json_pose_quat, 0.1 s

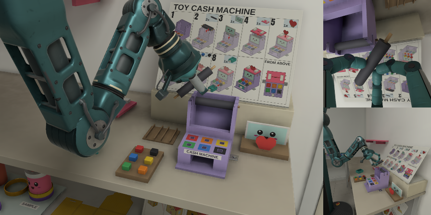R 502 155 191, 66 40 -63, -10 89 45, 13, tips 0 -31 137, 6 3 137, -6 4 137. Base. Camera 31 -450 456, 49 77 -42, 85 -52 3
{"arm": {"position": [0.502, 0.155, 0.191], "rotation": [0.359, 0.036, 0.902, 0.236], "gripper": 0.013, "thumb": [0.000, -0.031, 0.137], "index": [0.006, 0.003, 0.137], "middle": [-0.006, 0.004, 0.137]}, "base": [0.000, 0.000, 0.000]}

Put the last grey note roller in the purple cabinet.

{"arm": {"position": [0.524, 0.135, 0.201], "rotation": [0.352, 0.131, 0.867, 0.328], "gripper": 0.000, "thumb": [0.000, -0.030, 0.137], "index": [0.001, 0.000, 0.133], "middle": [-0.001, 0.001, 0.133]}}
